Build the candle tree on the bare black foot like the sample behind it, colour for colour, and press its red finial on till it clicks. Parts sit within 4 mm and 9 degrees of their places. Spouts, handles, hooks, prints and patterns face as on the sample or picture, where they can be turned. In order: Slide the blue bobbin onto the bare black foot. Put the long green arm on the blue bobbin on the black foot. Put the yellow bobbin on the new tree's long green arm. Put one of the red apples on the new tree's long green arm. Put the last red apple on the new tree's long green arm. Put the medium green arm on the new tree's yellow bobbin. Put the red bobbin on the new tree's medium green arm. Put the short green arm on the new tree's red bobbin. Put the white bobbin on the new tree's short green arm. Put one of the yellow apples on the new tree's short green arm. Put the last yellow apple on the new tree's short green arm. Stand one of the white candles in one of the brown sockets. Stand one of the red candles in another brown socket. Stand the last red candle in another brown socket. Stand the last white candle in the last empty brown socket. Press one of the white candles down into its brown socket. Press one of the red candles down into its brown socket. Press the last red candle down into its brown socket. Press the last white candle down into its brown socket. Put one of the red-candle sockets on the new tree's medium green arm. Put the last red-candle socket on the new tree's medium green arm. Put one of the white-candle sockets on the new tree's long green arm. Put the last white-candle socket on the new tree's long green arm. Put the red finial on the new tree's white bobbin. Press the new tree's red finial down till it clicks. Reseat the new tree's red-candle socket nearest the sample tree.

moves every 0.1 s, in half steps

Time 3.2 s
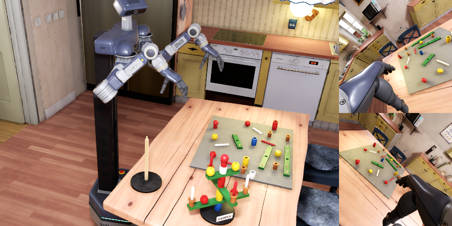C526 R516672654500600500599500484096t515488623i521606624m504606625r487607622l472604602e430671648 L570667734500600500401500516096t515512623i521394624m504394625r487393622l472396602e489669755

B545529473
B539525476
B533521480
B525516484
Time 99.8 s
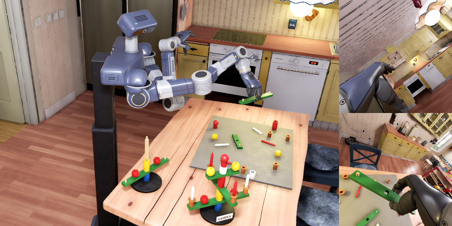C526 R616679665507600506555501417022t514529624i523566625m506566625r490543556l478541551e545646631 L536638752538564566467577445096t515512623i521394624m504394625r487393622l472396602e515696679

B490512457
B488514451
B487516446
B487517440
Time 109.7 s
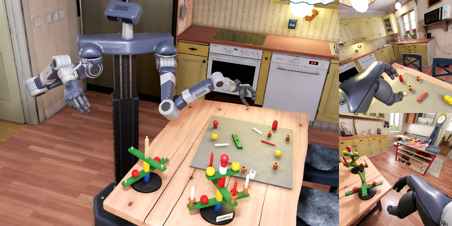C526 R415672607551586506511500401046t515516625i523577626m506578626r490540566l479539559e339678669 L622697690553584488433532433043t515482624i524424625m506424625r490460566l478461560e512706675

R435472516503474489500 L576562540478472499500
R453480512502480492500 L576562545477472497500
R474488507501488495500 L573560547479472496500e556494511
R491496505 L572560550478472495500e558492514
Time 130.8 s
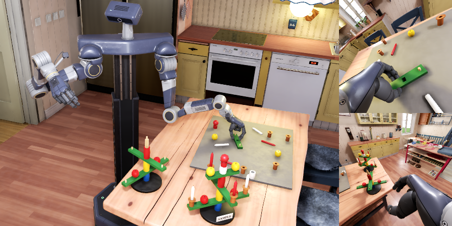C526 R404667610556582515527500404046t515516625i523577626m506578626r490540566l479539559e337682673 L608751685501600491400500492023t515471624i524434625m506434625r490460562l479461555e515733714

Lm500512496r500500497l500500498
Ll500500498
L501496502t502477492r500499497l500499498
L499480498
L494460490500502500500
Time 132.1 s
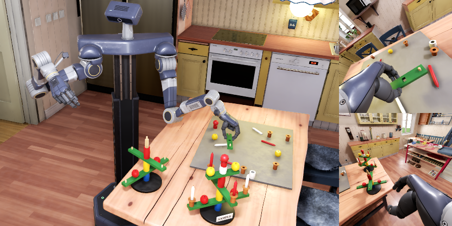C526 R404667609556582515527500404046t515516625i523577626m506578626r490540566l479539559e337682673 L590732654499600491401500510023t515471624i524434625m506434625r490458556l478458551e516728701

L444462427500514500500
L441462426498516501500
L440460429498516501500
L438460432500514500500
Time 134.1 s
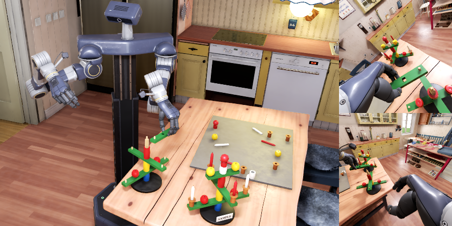C526 R404667609556582515527500404046t515516625i523577626m506578626r490540566l479539559e337682673 L506690592494600492422500562023t515471624i524434625m506434625r490458556l478458551e492695668

L441474484498510501500
L460482492498508501500
L482490497
hold
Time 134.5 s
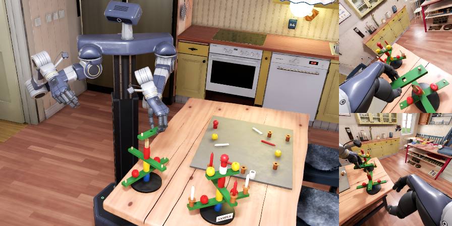C526 R404667609556582515527500404046t515516625i523577626m506578626r490540566l479539559e337682673 L496686589494599492426501567023t515471624i524434625m506434625r490458556l478458551e488690667

hold
hold
hold
hold
L501500506
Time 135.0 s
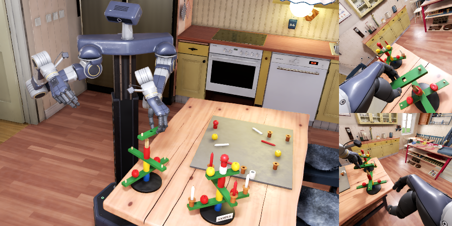C526 R404667609556582515527500404046t515516625i523577626m506578626r490540566l479539559e337682673 L496686589493599492425501567023t515471624i524434625m506434625r490458556l478458551e488690667

hold
hold
hold
L485504507502498499500
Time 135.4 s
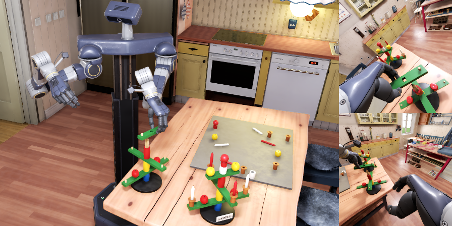C526 R404667609556582515527500404046t515516625i523577626m506578626r490540566l479539559e337682673 L496686589493599492425500566023t515471624i524434625m506434625r490458556l478458551e488690667

L472510508
L475510506501500497500
L489510505
L498510504
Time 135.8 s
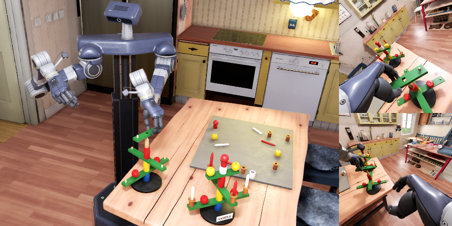C526 R404667609556582515527500404046t515516625i523577626m506578626r490540566l479539559e337682673 L491689590495600493425501566023t515471624i524434625m506434625r490458556l478458551e486691668

L502510503
L502510503
L502512503
L502514503
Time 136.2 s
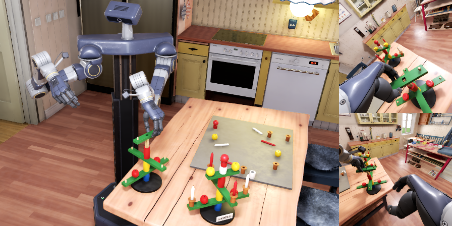C526 R404667609556582515527500404046t515516625i523577626m506578626r490540566l479539559e337682673 L491692590495600493425501566023t515471624i524434625m506434625r490458556l478458551e486693669

L502516503
L502520503
L502526503
L502532503
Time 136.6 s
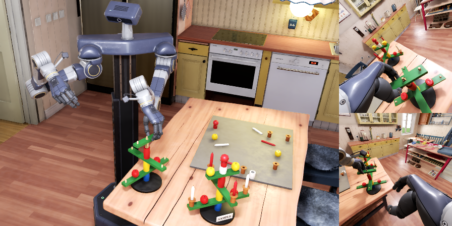C526 R404667609556582515527500404046t515516625i523577626m506578626r490540566l479539559e337682673 L491697590495600493425501566023t515471624i524434625m506434625r490458556l478458551e486696670

L502538503
L502534503
L502524503
L502512503
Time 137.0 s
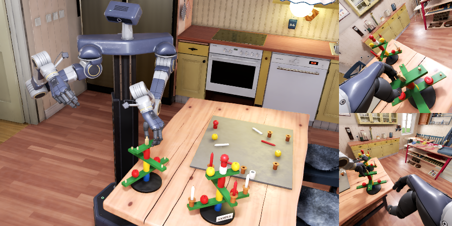C526 R404667609556582515527500404046t515516625i523577626m506578626r490540566l479539559e337682673 L491704590495600493425501566023t515471624i524434625m506434625r490458556l478458551e487701672

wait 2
Lt501482495i499509498m499509497
Lt500494498i500503499m500503499
Lt500501500i500499500m500499500
Lt500502500i500498500m500498500
Lt500502500i500498500m500498500
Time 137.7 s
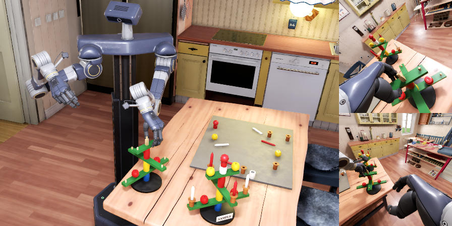C526 R404667609556582515527500404046t515516625i523577626m506578626r490540566l479539559e337682673 L491704590495600493425501566027t515473624i524432625m506432625r490458556l478458551e487701673

Li500498500
Lm500499500
Lt500501500i500501500r500501502l500501502
Lt500502500i500501500r500501504
Li499500500r501503505l501502505
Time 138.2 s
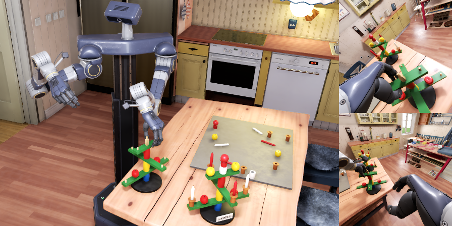C526 R404667609556582515527500404046t515516625i523577626m506578626r490540566l479539559e337682673 L491704590495600493425501566030t515475624i524431625m506430625r490459559l478459553e487701673

Lr500501506l501501503
L500494504t500505500i500495500m500495500l501502503
L503476505t500507500i500493500m500493500r500499503l501501503
L506456506r500500502
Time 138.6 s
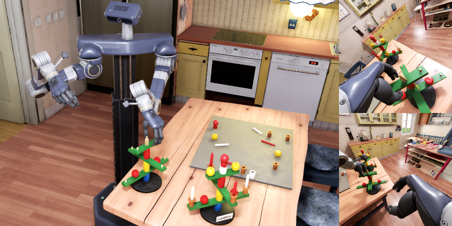C526 R404667609556582515527500404046t515516625i523577626m506578626r490540566l479539559e337682673 L491701590495600493425501566041t514481624i524425625m506425625r490460564l479461558e487700672

L513444506498502501500r500500502l500500502
L527444507498506504500e504474484
L562468506494514506500l500500501
L595500506492524510500
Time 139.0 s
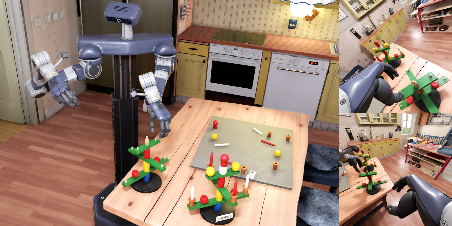C526 R404667609556582515527500404046t515516625i523577626m506578626r490540566l479539559e337682673 L501693590491599490431501572044t514483624i524424625m506423625r490460566l479461559e489697669

L608524509491528512500
L607534514489528513500
L601540520489526513500
L596542523489526513500
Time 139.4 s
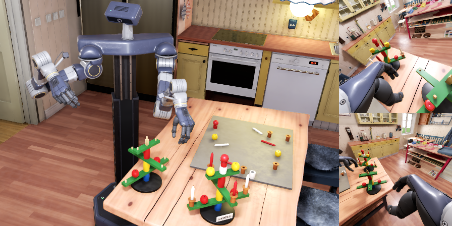C526 R405667609556582515527500404046t515516625i523577626m506578626r490540566l479539559e337682672 L521699592480597487445500584044t514483624i524424625m506423625r490460566l479461559e501705673

L595546529491526512500
L594550534492526514500
L591552538495528515500
L588554540495528515500
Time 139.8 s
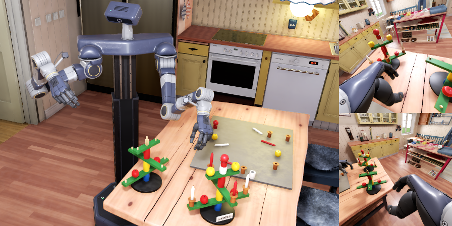C526 R404667609556582515527500404046t515516625i523577626m506578626r490540566l479539559e337682673 L543712600465593488466500594044t514483624i524424625m506423625r490460566l479461559e513710678

L584556545495526515500
L580556550495524515500
L576556552497524514500
L573558554498524513500
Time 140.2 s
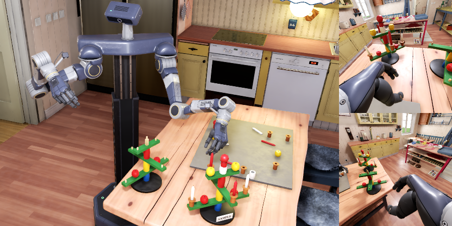C526 R404667610556582515527500404046t515516625i523577626m506578626r490540566l479539559e337682673 L560724610453588493485500599044t514483624i524424625m506423625r490460566l479461559e525711682

L564560555498524513500
L555560551497520511500
L537550538498514508500
L520536525500508504500
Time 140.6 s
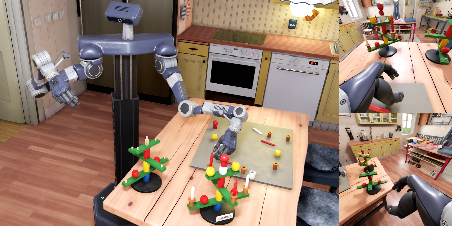C526 R405667610556582515527500404046t515516625i523577626m506578626r490540566l479539559e337682673 L570736620445584499498500600044t514483624i524424625m506423625r490460566l479461559e536709686

L507520512
L500506504
hold
hold
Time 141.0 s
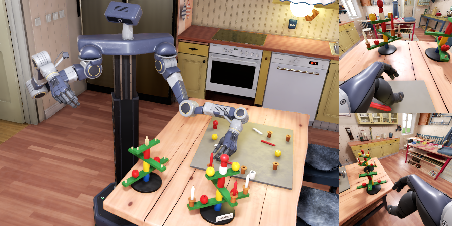C526 R404667610556582515527500404046t515516625i523577626m506578626r490540566l479539559e337682673 L571738620445584500499500600044t514483624i524424625m506423625r490460566l479461559e538709687

hold
hold
L498498501
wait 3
B502499501
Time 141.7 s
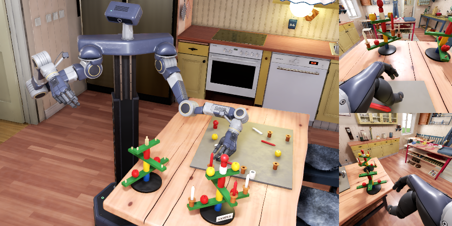C526 R404667609556582515527500404046t515516625i523577626m506578626r490540566l479539559e337682673 L571738620445584500499500600044t514483624i524424625m506423625r490460566l479461559e537709687

B508497506
B517495513
B527492520
B535489526
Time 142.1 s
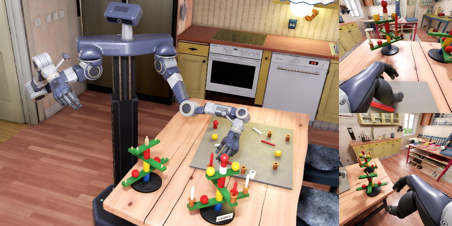C526 R409667602555582517530499405046t515516625i523577626m506578626r490540566l479539559e340682661 L575738619446584497495500600044t514483624i524424625m506423625r490460566l479461559e539708683

B541487531
B546486535
B550485537
B552484539
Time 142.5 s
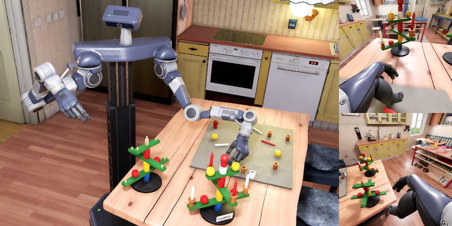C526 R424667576553582523540500408046t515516625i523577626m506578626r490540566l479539559e349682629 L587738611446584492485500599044t514483624i524424625m506423625r490460566l479461559e544708672

B553484540
L499500503 B552485539
B549486537
B545486534
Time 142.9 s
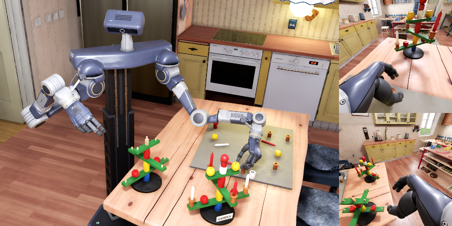C526 R444668550550582529551500414046t515516625i523577626m506578626r490540566l479539559e363682595 L601738604447584486473500596044t514483624i524424625m506423625r490460566l479461559e552709660

B539488530
B532490524
B524492518
B515495512
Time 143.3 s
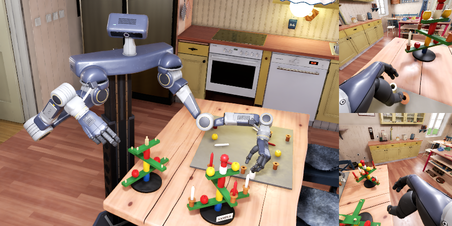C526 R458668535547582533557500418046t515516625i523577626m506578626r490540566l479539559e374682573 L611738601449584482466500594044t514483624i524424625m506423625r490460566l479461559e557709653

hold
hold
hold
hold
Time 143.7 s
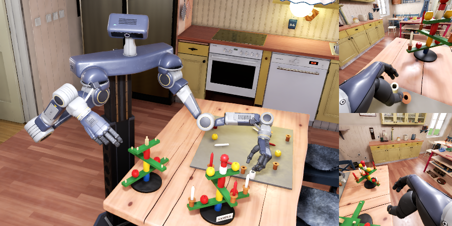C526 R459667535547582533558500418046t515516625i523577626m506578626r490540566l479539559e375682571 L612738602449584481465500594044t514483624i524424625m506423625r490460566l479461559e558709653

hold
hold
hold
hold
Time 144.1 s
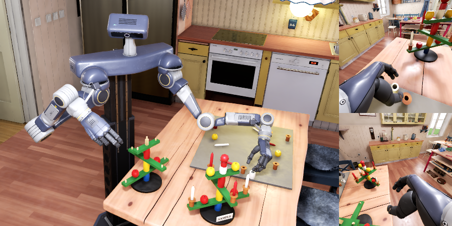C526 R460668534547582533558500418046t515516625i523577626m506578626r490540566l479539559e375682571 L612738601449584481465500594044t514483624i524424625m506423625r490460566l479461559e558709653

hold
hold
L512514500
L521530496
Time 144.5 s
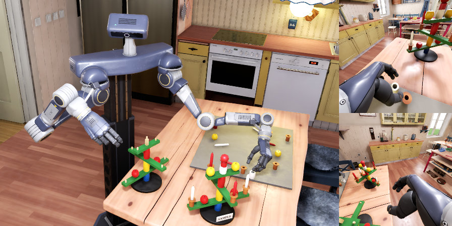C526 R459667535547582533558500418046t515516625i523577626m506578626r490540566l479539559e375682571 L613739601449584481465500594044t514483624i524424625m506423625r490460566l479461559e559708653

L518536496500498500500
L507538496
L497534499
L493526500
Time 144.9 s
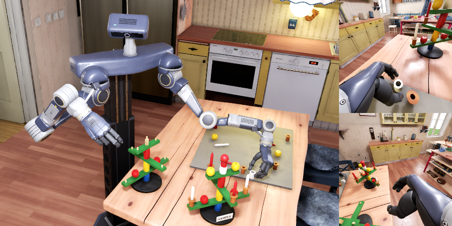C526 R460667535547582533558500418046t515516625i523577626m506578626r490540566l479539559e375682571 L615748600449584481464500593044t514483624i524424625m506423625r490460566l479461559e561707654

L493512500
hold
hold
L499500503
Lt501496500i500504500m500504500
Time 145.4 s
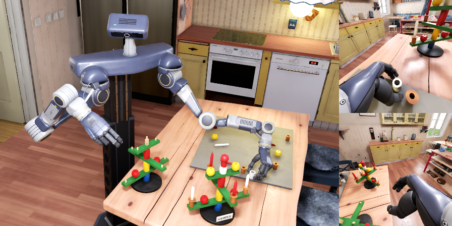C526 R460667534547582533558500418046t515516625i523577626m506578626r490540566l479539559e375682571 L615749600449584481464500593044t514483624i524424625m506423625r490460566l479461559e560708654

Lt501488500i500512500m500512500
L499498503m500512500
Lt500490500i500505500m500505500
Lt500502500i500502500
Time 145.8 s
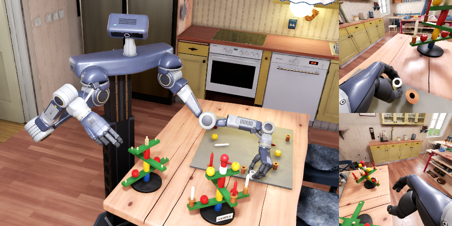C526 R460667535547582533558500418046t515516625i523577626m506578626r490540566l479539559e375682571 L615750600449584481464500593025t515474624i524434625m506433626r490460566l479461559e560708654

Lt500495498i500503499m500504498r500500499
Lt501488497i499507498m500509497r500500497l501500498
Lt502481494i499508497m500510496
Lt501482495r500500497l501500497
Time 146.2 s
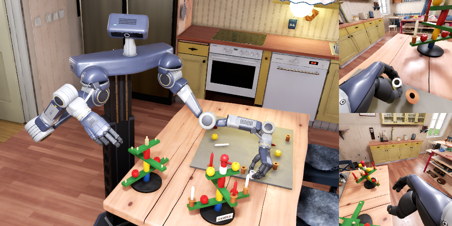C526 R460667535547582533558500418046t515516625i523577626m506578626r490540566l479539559e375682571 L615750600449584481464500593023t516473624i524436625m507434625r490460564l479461558e560708654

Lt501482495i499508498m499510497r500500497
Ll501500497
Lr500500497
Lm500510496l500500498
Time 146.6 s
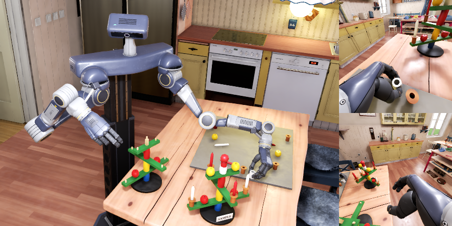C526 R460667535547582533558500418046t515516625i523577626m506578626r490540566l479539559e375682571 L615749600449584481464500593023t516473624i524436625m506435625r490460560l480461555e560708654

L499496503r500499497l500500498
L498474501
L498448501
L498422497r500499498l500499499
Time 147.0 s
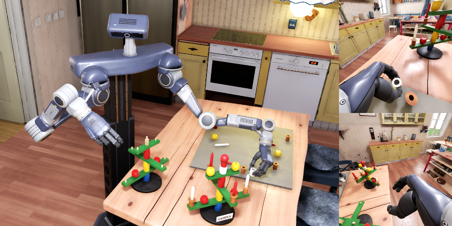C526 R460667535547582533558500418046t515516625i523577626m506578626r490540566l479539559e375682571 L615744600449584481464500593023t516473624i524436625m506435625r490459558l479461553e560707653

L498402492
L495394484500498500500
L494396475r499499499l500499499
L491398466500498500500
